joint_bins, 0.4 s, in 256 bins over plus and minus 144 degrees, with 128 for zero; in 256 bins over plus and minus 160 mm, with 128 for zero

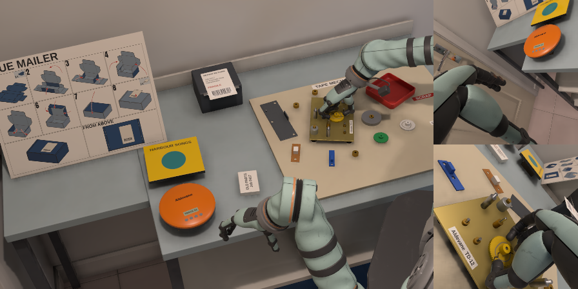R joints -5 66 -11 92 103 -49 -30, 373 -455 28, 0 0 -100, 83 55 0, 21, tips 14 15 91, 14 61 92, 5 36 57. L joints 19 -6 -19 131 43 -146 73, 392 102 194, 0 0 -100, -100 0 0, 81, tips 13 10 103, 18 -89 104, 3 -89 105. Torso joints 329. Base. Camera 83 775 1222, 33 -62 -71, -92 -39 -8

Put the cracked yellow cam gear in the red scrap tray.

127 130 129 130 128 128 130 19 128 130 127 128 126 128 128 128 126 128 128 128 128 128 128 128 255 128 128 128 128 128 128 128 128 128 128 128 128 128
